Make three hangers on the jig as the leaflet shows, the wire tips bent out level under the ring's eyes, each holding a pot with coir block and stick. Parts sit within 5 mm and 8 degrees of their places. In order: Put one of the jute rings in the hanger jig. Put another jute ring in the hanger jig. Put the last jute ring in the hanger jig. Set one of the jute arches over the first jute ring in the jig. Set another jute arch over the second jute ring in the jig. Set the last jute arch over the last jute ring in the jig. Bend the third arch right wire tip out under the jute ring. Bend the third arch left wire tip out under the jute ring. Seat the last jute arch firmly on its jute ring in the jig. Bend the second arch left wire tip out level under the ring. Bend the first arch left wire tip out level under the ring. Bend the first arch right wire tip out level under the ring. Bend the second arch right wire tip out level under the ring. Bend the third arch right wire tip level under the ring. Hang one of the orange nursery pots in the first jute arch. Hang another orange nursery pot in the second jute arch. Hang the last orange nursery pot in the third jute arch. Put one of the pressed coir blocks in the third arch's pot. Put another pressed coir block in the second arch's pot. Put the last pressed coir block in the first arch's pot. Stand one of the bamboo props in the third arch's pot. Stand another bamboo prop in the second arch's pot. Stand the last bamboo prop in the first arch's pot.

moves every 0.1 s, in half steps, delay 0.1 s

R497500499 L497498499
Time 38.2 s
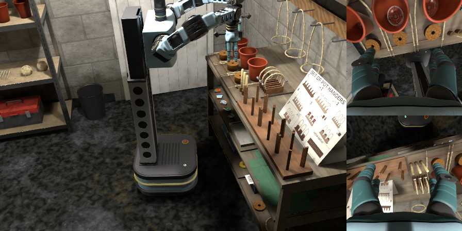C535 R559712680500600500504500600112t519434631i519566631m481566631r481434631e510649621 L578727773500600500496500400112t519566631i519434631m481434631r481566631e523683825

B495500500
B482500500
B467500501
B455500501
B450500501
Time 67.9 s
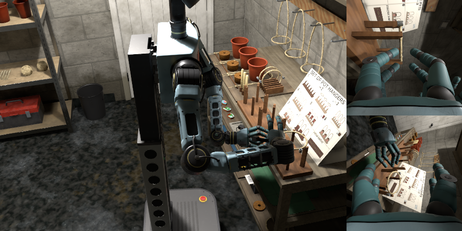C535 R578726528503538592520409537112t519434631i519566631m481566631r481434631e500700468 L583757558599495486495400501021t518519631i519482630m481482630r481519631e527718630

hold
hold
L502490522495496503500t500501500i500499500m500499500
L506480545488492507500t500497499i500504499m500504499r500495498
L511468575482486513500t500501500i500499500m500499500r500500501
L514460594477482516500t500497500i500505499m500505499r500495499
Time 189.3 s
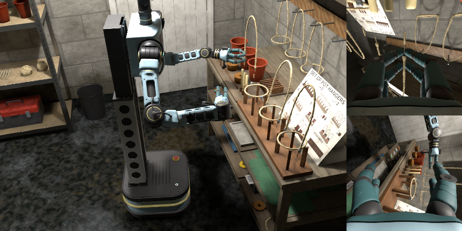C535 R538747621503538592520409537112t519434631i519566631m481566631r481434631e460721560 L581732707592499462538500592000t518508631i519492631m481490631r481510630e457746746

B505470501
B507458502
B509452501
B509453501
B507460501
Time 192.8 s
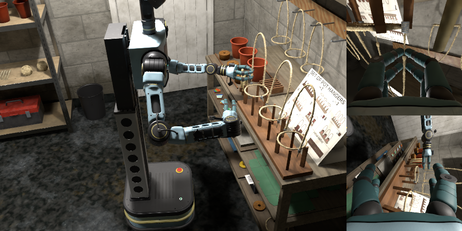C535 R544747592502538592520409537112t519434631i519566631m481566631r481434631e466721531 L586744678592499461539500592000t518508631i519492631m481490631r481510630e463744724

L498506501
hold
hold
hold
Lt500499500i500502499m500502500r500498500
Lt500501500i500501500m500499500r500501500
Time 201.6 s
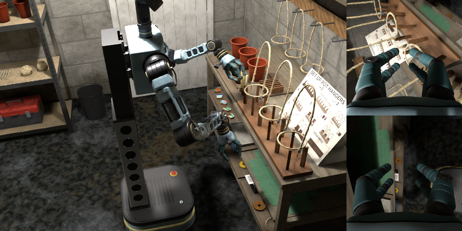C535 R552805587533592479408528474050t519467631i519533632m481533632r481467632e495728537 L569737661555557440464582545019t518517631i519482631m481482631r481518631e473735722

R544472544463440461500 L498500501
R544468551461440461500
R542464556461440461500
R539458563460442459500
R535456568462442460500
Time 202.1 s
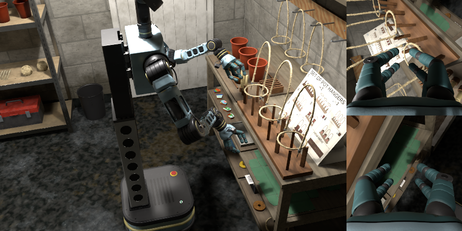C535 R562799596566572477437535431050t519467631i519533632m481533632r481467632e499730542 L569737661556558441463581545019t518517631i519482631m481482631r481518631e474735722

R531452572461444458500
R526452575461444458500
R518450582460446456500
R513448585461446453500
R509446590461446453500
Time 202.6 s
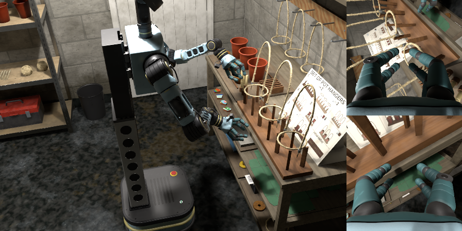C535 R568789612590544492480524405050t519467631i519533632m481533632r481467632e504731549 L569737661556558441463581545019t518517631i519482631m481482631r481518631e474735722

R504446590463448452500
R501446585465452456500
R499452577469456460500
R500462563475464469500
R501470548480472474500
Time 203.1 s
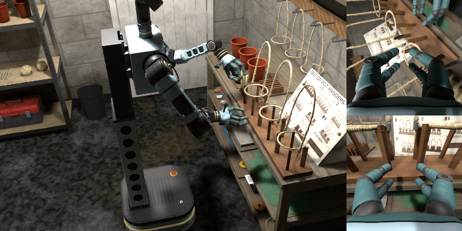C535 R570777630597516517518499402050t519467631i519533632m481533632r481467632e508731555 L569737661556558441463581545019t518517631i519482631m481482631r481518631e474735722

R498482529
R499490514
R498496504498496497500
R498498501
hold
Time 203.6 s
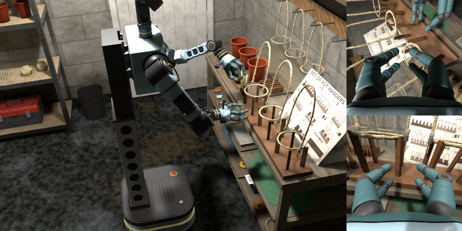C535 R570774635596508526527490404050t519467631i519533632m481533632r481467632e510730556 L569737661556558441463581545019t518517631i519482631m481482631r481518631e474735722

hold
hold
hold
R497498499
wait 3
R514494512504498502500 L516508488500502500500e515502482
R531488526509494504500 L537520476500504500500
R545484536514492504500 L560532460500506500500
R549484541514490504500 L574540452500508500500
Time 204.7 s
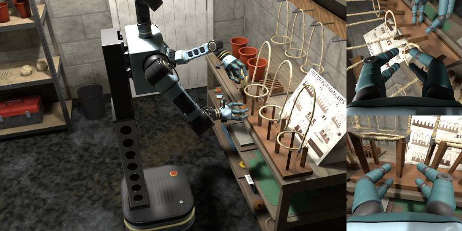C535 R573773638596509528529493404050t519467631i519533632m481533632r481467632e512729558 L572739659555558440464581545019t518517631i519482631m481482631r481518631e478735718

R545488541512492505500 L580542446501508497500
R540492537508494502500 L579542444501508497500
R533494532505496501500 L569534443
R528498528 L557524448
R522500526 L545516450
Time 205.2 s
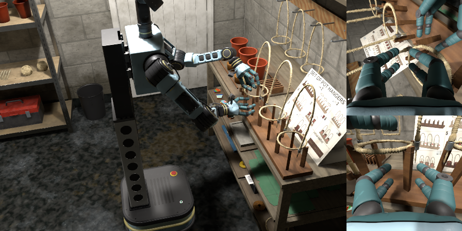C535 R582772645594508533533500406050t519467631i519533632m481533632r481467632e515728564 L588747648552558437467582547019t518517631i519482631m481482631r481518631e490731707

R520500523 L535510454500500500500
R519500524 L527508459
R519500521 L519506466
R518500519 L512508477
R519500517i500500499 L507510489
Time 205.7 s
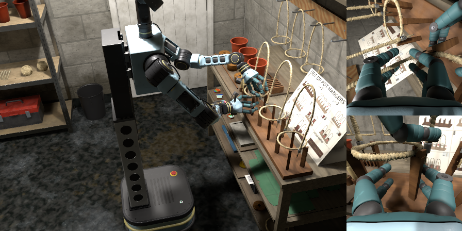C535 R587772650594508533533500406050t519467631i519533632m481534632r481467632e516728569 L595750640551558437467582547019t518517631i519482631m481482631r481518631e495727700

R519500517m500499499 L502512496
R519500512 L500512500
R512500509 L496510500
L492510502
L492510502
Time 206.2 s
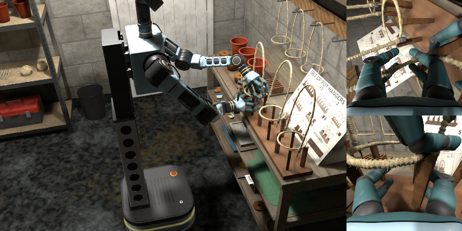C535 R591772653594508533533500406050t519467631i519533631m481533631r481467632e516728573 L596752639552558437467582547019t518517631i519482631m481482631r481518631e496728700

L490510503t501502501
L492510502t501504501
Lt501506501r500502500
Lt501507502
Lt500509502r500503501
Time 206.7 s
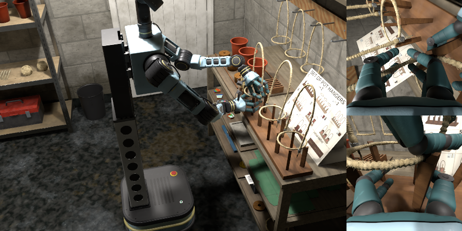C535 R591772653594508533533500406050t519467631i519533631m481533631r481467632e516728573 L596753639552558437467582547015t519513630i519482631m481482631r481516630e495728700

Lt500510503r500504501
Lt500511502
Lt501511502r500504501
R500498500t500498500i500503500m500503500r500497499 Lt501512502
R501496502503500501500 Lr500504501
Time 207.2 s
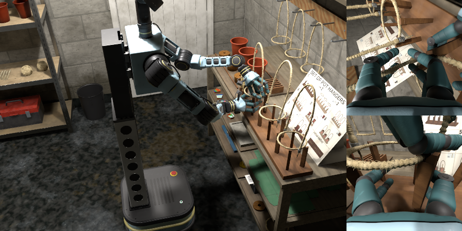C535 R591772653594508533533500406050t519467631i519533631m481533631r481467632e516728573 L596753639552558437467582547017t519515630i519482631m481482631r481517631e495728700

R501496502504502502500t500496500i500505500m500505500r500495499 L492512502t500512502
R499496503506502503500r500497500 Lt500513502
R499496503506502503500t500495500i500507500m500505500r500495500
R502496503505502501500i500508500 L490514503t501513502
R502496503505502501500t500495500i500510500m500505500r500495500 L490514503498500501500t501514503
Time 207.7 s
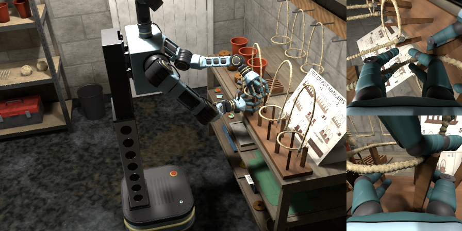C535 R591772653594509533532504405060t519461631i519538631m481538631r481461631e516728574 L596752639552558437467582547018t518516630i519482631m481482631r481518631e495728700

R501496502505502501500i500510500 L490514503498500504500
R501494502505502501500t500495500i500512500m500505500r500495500
R502494499505504501500i500511500 L492516502498500504500t500514502r500504501
R502494499505504501500t500495500i500513499m500505500r500495500
R503496498t500497500i500513499 L490516503498500504500
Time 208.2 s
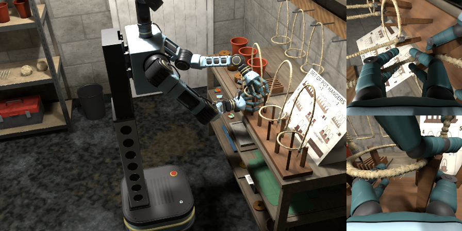C535 R591771654595509531531508405073t519455631i519544632m481544631r481455631e516729575 L596752640550558436466582546019t518517631i519482631m481482631r481517631e496727700

R503496498503504501500t500496500i500516498m500506500r500495500
R505496497503504501500t500497500i500516497m500506500 L490514503498500504500
R504494495503506501500t500495500i500519496m500507500r500495500
R504494495i500520496m500506500 Lt501514501i500501499r500506502
R504494495503504501500t500495500i500523495m500507500r500495500 L492516502498498504500
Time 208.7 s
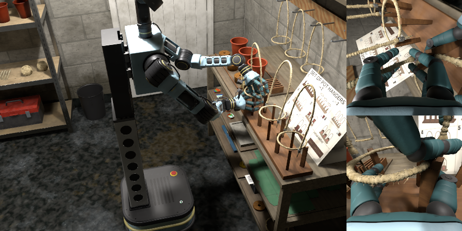C535 R592771655595509529528510405082t519449631i519547632m481553631r481449631e516729576 L595752640549558435464582545020t518517631i519481631m481482631r481517631e496727700

R506494494503504501500t500497500i500524494
R506496494503504501500i500524494 L492516502t501514502
Ri500523493m500500501 Lr500507502
R505498492i500522493m500498501 L492516502r500508502
Ri500520493m500497501
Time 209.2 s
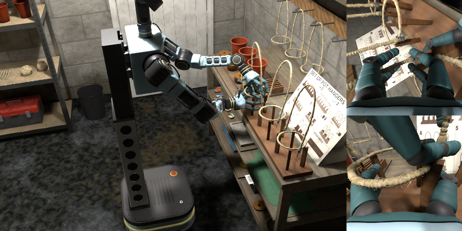C535 R592770655596509527526511404094t519445631i519556632m481560631r481445631e516729577 L595752640549558435463582544019t518518631i519482630m481482631r481516631e496727700

Rm500496501 Li500500501r500509502
Rm500495501
Ri500515494m500495501
Ri500513495m500495501 Lt501514503r500510502
Ri500512495
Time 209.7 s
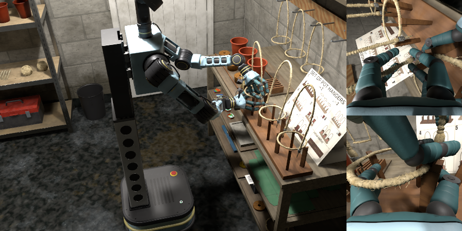C535 R592770655596509527526511404098t519445631i519560631m481557631r481445631e516729577 L595752640549558435463582544020t519518631i519482631m481482631r481516631e496727700

Ri500511495m500496500 Lr500510502
Ri500509496m500497500 Lr500510502
Ri500507497 Lr500510502
Ri500506497 Lr500511502
Ri500505498 Lt500513502
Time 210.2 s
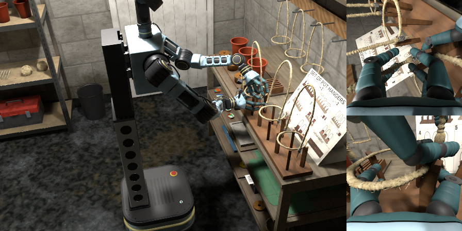C535 R592770654596509527526512404100t519445631i519561629m481553631r481445631e516729576 L595752640549558435463582544021t519519632i519482631m481482631r481517631e496727700

Ri500504498
Ri500503499m500501500
Ri500503500
Ri500502500m500502500 Lt500512501
Ri500501500
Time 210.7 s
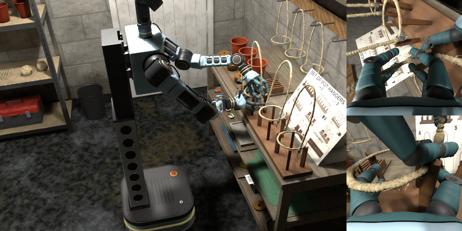C535 R592770654596509527526511404098t519445631i519560630m481554631r481445631e516729576 L595752640549558435463582544021t519519632i519482631m481482631r481517631e496727700

Ri500501500 Lr500511501
Ri500501500 Lt500512502r500511502
Ri500501500
Ri500501500
Ri500499500 Lt500511502r500512502
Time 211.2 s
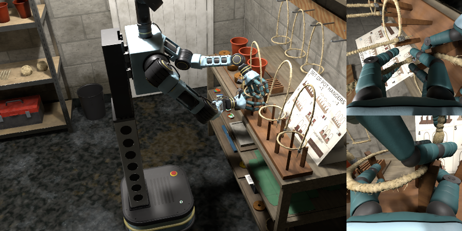C535 R592770654596508527526512404096t519445631i519557631m481555631r481445631e516729576 L595752640549558435463582544020t519519631i519482631m481482631r481518631e496727700

R499498498 L494518501498500504500
R500496496 L495518503492500510500
R501494495500502500500 L495520503489500513500
R503494494497502499500 Lt500510502r500513503
R502492492 L495518503495500508500
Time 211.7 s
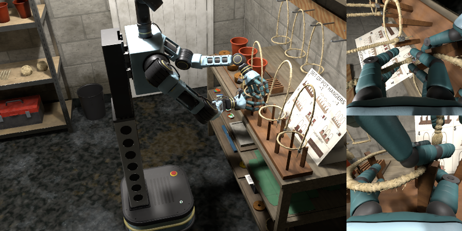C535 R592770654596508526525511404092t519445631i519553631m481555631r481445631e516729576 L595753640546557433459581541021t518519631i519482631m481482631r481515630e497726700

R504492491497502499500 L494518501496500505500r500516504
R504492491497502499500i500505499 Li500500499
Ri500507499 Lr500518504
Ri500509499 L494518501499500503500t501509501
Ri500510498 Lr500519504
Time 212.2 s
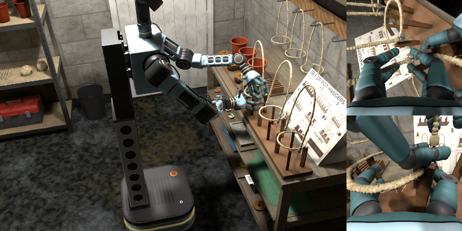C535 R592769653597508525524510403088t519445631i519550632m481555631r481445631e516729576 L595753641545557431458581540020t518519631i519482631m481482631r481514630e497726700

Ri500512498 Li500499500r500520504
Ri500513497 Lr500522505
Ri500514497 Lt500509502
Ri500515496 Li500499501r500523505
Ri500516496 Lr500524504
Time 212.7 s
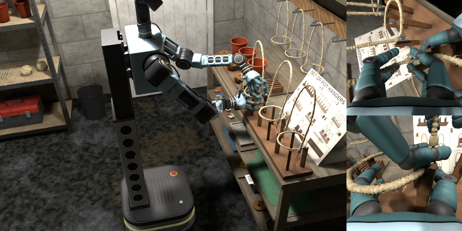C535 R592769653597508525524510403088t519445631i519550632m481555631r481445631e516729576 L595753640545557431457581539021t519519631i519482631m481482631r481514630e497726699

Ri500517495 Lr500525504
Rt500499499i500517495 Lt499508501r500526504
Ri500518495 L495518503i500501500r500527504
Ri500518495 Lr500528504
Ri500518494
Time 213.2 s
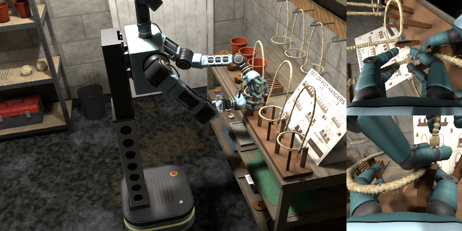C535 R592769653597508525524510403090t519446631i519552632m481555631r481445631e516729576 L595753640545557431457581539021t519519631i519481631m481482631r481514630e497726699

Ri500519494 Lt499507502r500529504
Rt500498500 Lr500530504
Ri500518494 Lr500531503
Ri500518494 Lt500506501r500532503
Ri500518494
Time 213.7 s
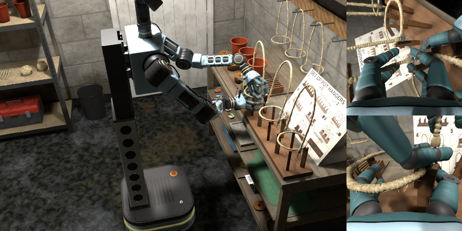C535 R592769653597508525524510403094t519444631i519555631m481555631r481445631e516729576 L595753640545557431457581539021t519520632i519482631m481482631r481514630e497726699

Lt500505501r500533503
hold
Lt499504500r500534502
Rt500501500 Lr500535502
Lr500536502
Ri500516495 Lr500537502
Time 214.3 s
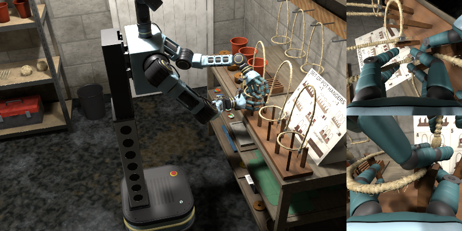C535 R592769653596508525524510404095t519444631i519556631m481555631r481445631e516729576 L595753640545557431458582539021t518519631i519482631m481482631r481514630e497726699

Lt500504501i500500499r500538502
hold
Lr500539502
Ri500514496 Lt500503501r500539501
Ri500512496 Li500500501r500540501
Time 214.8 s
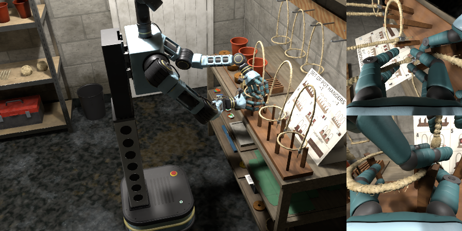C535 R592769653596508525524510404097t519445631i519558630m481555631r481445631e516729576 L595753640545557431458582539021t518519631i519482630m481482631r481515630e497726699

Rt500500501 Lt500502501r500541501
Ri500510497 Lr500541501
Ri500509497 Lr500542501
Ri500508497 Lt500502500
Lt500501500r500543501
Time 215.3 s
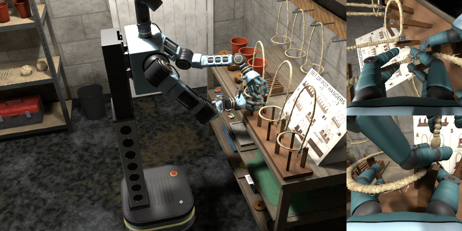C535 R592769653596508525524510404098t519445632i519559631m481555631r481445631e516729576 L595753640545557431458582539021t518519632i519482631m481482631r481515630e497726699

Rt500500499i500507497
R503496494 Lr500544500
R502496492497500499500i500507498 Lt500501500r500545500
R502494487496500500500i500507498
R502494487495500499500i500507498 Lr500546500
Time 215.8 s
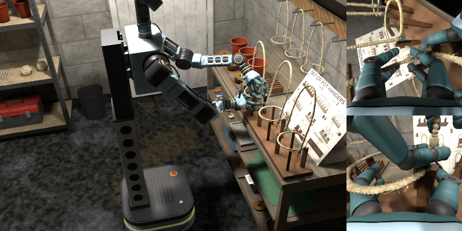C535 R593769652596508525525510404096t519445631i519557631m481555631r481445631e516729575 L595753640545557431458582540021t519519631i519482631m481482631r481515630e497726699

R504492486493500500500i500507498
R504492486490500499500 Lt500501500
R504490486490500499500 Lt500501500r500547499
R504490486489500497500 L495520503
R503488489489500497500i500511497 Lt500501501
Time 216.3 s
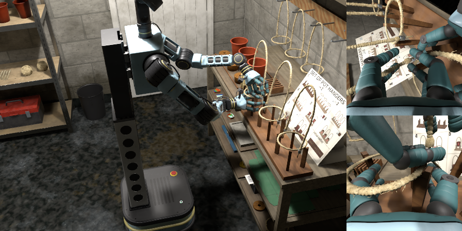C535 R593769650596508525525504403092t519445631i519553632m481555631r481445631e516728573 L595752640545556431458582539019t519517630i519482631m481482631r481515630e497726699

R503488489489500497500t500501501
R502488492490500499500
Ri500512497 Lt500503501
Ri500513496 Lt500504501
hold
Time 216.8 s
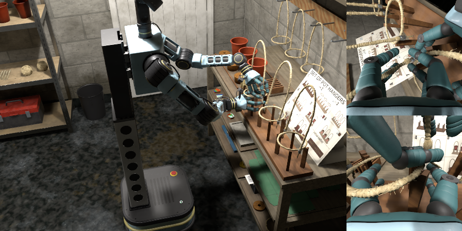C535 R593768649596509526526499403091t519445632i519553632m481555631r481445631e517728572 L595752640545556431458582539017t519516631i519482631m481482631r481516630e497726699

Ri500513496 Lt499505501
Rt500500499i500513496 Lt499506501m500499500
L495522503503500501500t499506502
R502492499503502501500t500499499i500514496 L494522501507500496500t500507502
R500494500508502502500 L493520500512500488500
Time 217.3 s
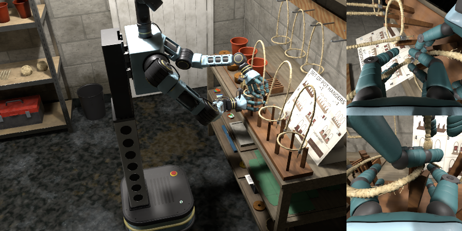C535 R593768649596508526526500403092t519446631i519554631m481555631r481445631e517728572 L595752640546557432459582540018t518517631i519482631m481482631r481517630e497726700

R501494502511502503500t500499500 L491520501514498485500
R501494502512502505500i500514495 L492520502514498485500t500507501
R501496502512504505500 L492518502510498489500m500501500r500543499
R503496501515504505500 L493518504r500541499
R503496501515502505500 L494516506r500540499
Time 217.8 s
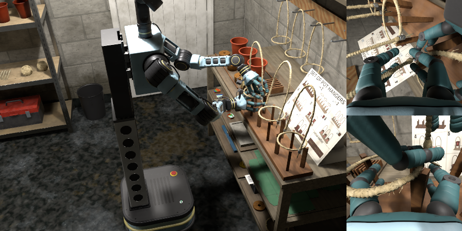C535 R592768650596508525525509403096t519445631i519557630m481555631r481445631e516728573 L595752639552557436467582547020t519518631i519482631m481482631r481522631e495728700

R502498499515502505500i500510497 L495516508r500538499
R502498499512502505500 L494514510t499505502r500537499
R502500499512502505500i500508498 Lr500532499
R503500501513502506500i500507499 L494514510502500503500t500497499i500505498m500505499r500502500
R503500501513502506500t500500501i500505499 L496512509t501492497i500510496m500510497r500489497
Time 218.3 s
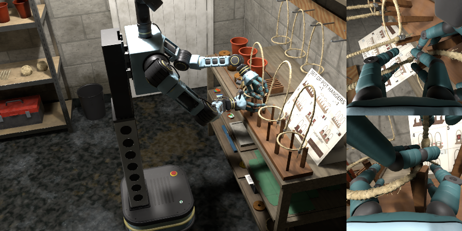C535 R592769650597508525523519405100t519445631i519561629m481555631r481445631e515729573 L594752640552557436468582547021t518520632i519483631m481483631r481522631e494729701

Ri500503499 Li500507497m500507497
R500500500506500503500i500499500 L498502504t500498499i500502499m500502499r500495498
Rt500501500i500496501 Lt500505502i500493502m500493502r500503501
Ri500493502 Lt500506503r500504502
Ri500493502 Lt500506502i500494502m500494502
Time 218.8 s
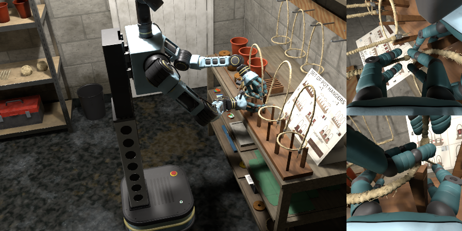C535 R593769650596509525522524406100t519445632i519562629m481555631r481445631e515729573 L594753641551558437467581548012t519514630i519486630m481486630r481516630e494729701

Lt500506502
Ri500497501
Lt500506501
Lr500502500
Ri500499500
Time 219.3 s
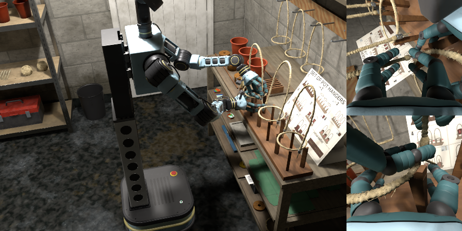C535 R593769650596509525522524406094t519445632i519556631m481555631r481445631e515729573 L594753641551558437466581548018t519517631i519482631m481482631r481517631e494729701

Lt500506501
hold
Rt500499499
Lr500502501
hold
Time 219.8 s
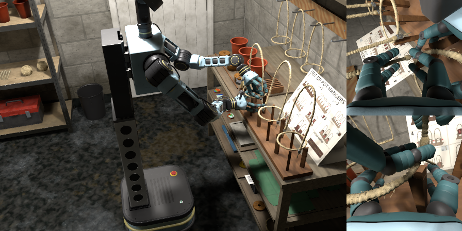C535 R593769650596509525522524406094t519445631i519555631m481555631r481445631e515729573 L594752641551558437466581548019t519517631i519482631m481482631r481518631e494728701

Lt499506501
hold
L498502501
L498498501
Ri500501500 L498496501
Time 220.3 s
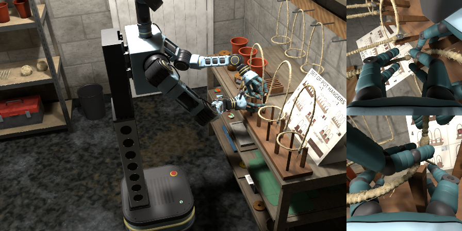C535 R593769650596509525522524406094t519445631i519555631m481555631r481445631e515729573 L594752641551558437466581548020t518518631i519482631m481482631r481518631e494728701

Rt500501501 L497494502t501505501
L497490502t501504501r500501500
L496488500499498498500t501502501r500499500
R497500499497500499500 L496486498499496498500
R497502499495500499500 L495484496499494498500t500499500
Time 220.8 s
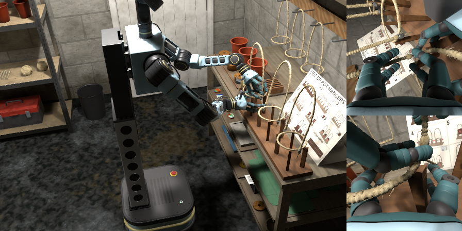C535 R593769651596509525522524406094t519445631i519555631m481555631r481445631e515729573 L594751641552558437466581547024t519523632i519482631m481482631r481519631e494729702

R497504499494500497500 L494482494500492500500t500498500
R498504501494500497500 L490480494500492500500t500497499
R498504501495498499500 L481476507500494500500t500497499
R497502499493498500500 L473472521500494500500t500503499i500494500m500494500r500506500
R497502499493500500500 L465470532497496502500
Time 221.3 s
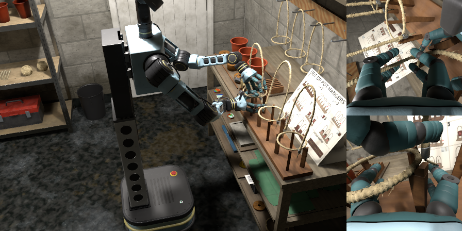C535 R593770651596508525523520405094t519445632i519556631m481555631r481445631e515729574 L592747641555558440464581546021t519520631i519482631m481482631r481518631e493730702

R497504499492500498500 L466472536491494505500m500495500
R498504501494500497500 L474478527482492513500
R498504501494500497500 L484486516476488519500
R499504498495500499500 L493490509469486523500
R499504498493500500500 L496492505468486524500
